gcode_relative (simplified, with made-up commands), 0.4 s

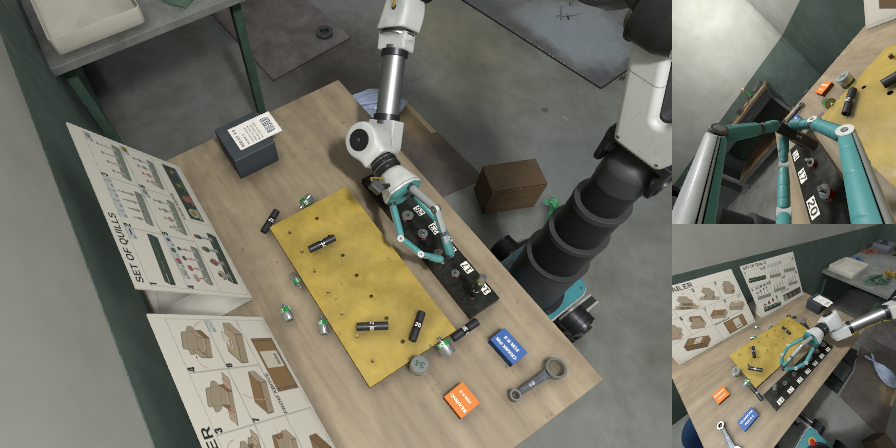R 387 -94 123, 8 98 -15, 16 -17 -97, 13, tips 0 -12 198, 12 7 199, -12 6 199. Base. Camera 765 130 946, -25 -43 -87, -82 57 -4

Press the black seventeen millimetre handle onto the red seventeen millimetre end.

G91 G1 X-14.0 Y10.2 Z-13.9 A2.8 B4.5 C-1.9 S0.1
M100 (middle) 1.0 0.6 0.0
